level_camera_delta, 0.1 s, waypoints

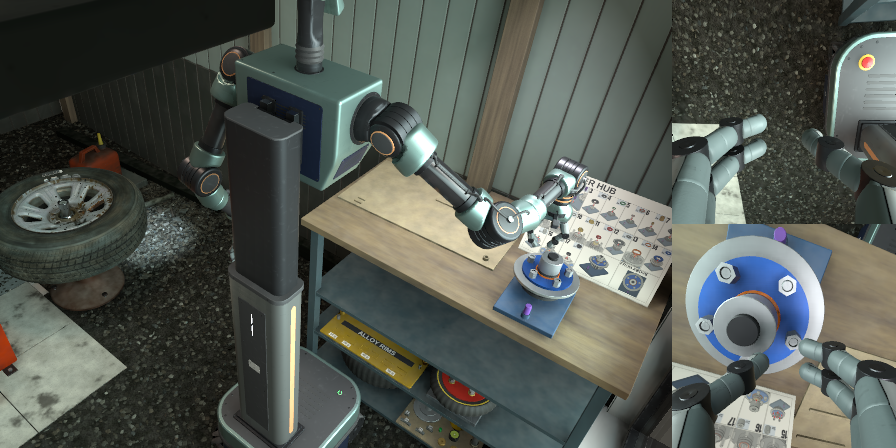R 653 984 1214, -1 100 0, -96 -1 27, 25, tips 0 -21 145, 12 20 147, -12 21 147. L -262 1368 1478, -11 99 6, 73 12 -67, 30, tips 0 24 145, 12 -23 147, -12 -23 147. Base. Camera 2028, 4 62 79, 100 -6 0

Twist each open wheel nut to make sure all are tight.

R506500484499562500499t500500500i500500500m500499500 L500500500500501501501t500500500i500500500m500500500 B500500500
